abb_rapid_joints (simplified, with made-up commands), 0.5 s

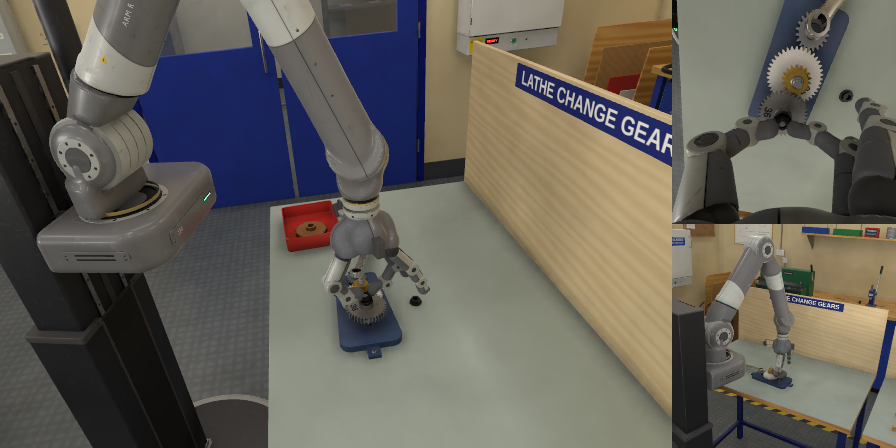R joints 3 29 3 127 -10 28 -36, 474 -5 84, 0 0 -100, 86 51 0, 9, tips 0 -19 158, 30 101 174, 0 14 160, -30 102 173. Torso joints 860. Base. Camera 544 -642 619, -15 85 -51, 99 12 -9
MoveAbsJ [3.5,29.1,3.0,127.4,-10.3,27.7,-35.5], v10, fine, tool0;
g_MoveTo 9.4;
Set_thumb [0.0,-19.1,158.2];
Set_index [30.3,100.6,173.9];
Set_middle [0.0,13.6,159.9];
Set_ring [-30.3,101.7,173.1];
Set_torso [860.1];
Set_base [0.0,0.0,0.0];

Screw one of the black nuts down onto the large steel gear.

MoveAbsJ [-12.5,29.9,-14.8,127.6,10.8,28.4,12.4], v150, fine, tool0;
g_MoveTo 0.0;
Set_thumb [0.0,-13.8,155.7];
Set_index [30.3,97.8,175.5];
Set_middle [0.0,6.6,156.1];
Set_ring [-30.3,94.5,176.6];
Set_torso [859.2];
